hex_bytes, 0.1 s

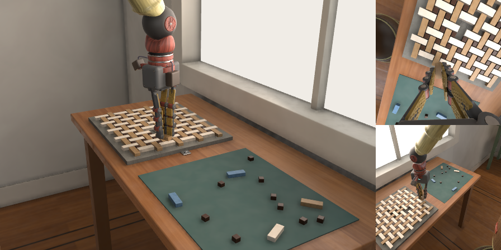R -67 402 961, 1 100 -1, 59 0 81, 15. Camera 469, 0 38 93, 100 0 0

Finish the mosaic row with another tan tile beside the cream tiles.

8FF8928088027FA8C6E7B
